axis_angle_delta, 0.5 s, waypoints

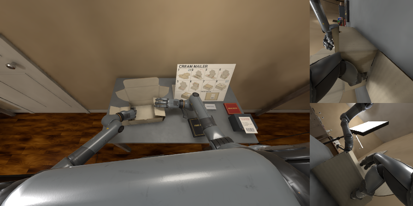R 499 -87 868, 36 77 -53, -20 62 76, 82, tips 17 -4 123, 28 95 125, 6 94 125, -17 94 121. L 501 134 803, 73 3 -69, -1 100 3, 0, tips 17 -37 123, 24 -52 125, 6 -50 124, -13 -48 120. Base. Head -6 58. Camera 117 -8 1524, 53 -5 -85, -10 -99 0

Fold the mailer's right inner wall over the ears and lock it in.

right position: 0.7 1.3 -2.0; rotation: -0.99 -0.04 -0.13 23.6; gripper: 7.6; thumb: 0.0 0.6 0.1; index: 0.0 -0.3 0.0; middle: 0.0 -0.5 0.0; ring: 0.0 -0.6 0.0
left position: -0.1 0.2 -0.7; rotation: -0.24 -0.88 -0.41 0.9; gripper: 0.0; thumb: 0.3 -2.7 -1.2; index: -0.1 1.7 -0.8; middle: 0.0 0.6 -0.3; ring: 0.0 0.2 -0.1
base: 0.0 0.0 0.0
